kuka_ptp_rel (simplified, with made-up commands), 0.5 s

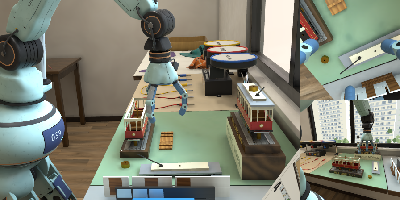R joints 12 26 101 3 47 34, 477 -100 156, -1 2 -100, 66 -75 -2, 97, tips 0 -57 147, 49 28 147, -49 28 146. Torso joints 282. Base. Camera 654 -997 478, -22 93 -30, 98 21 -6

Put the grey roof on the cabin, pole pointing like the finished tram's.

PTP_REL {A1 5.42, A2 13.69, A3 -15.18, A4 0.78, A5 1.68, A6 22.92}
GRIP(98.0)
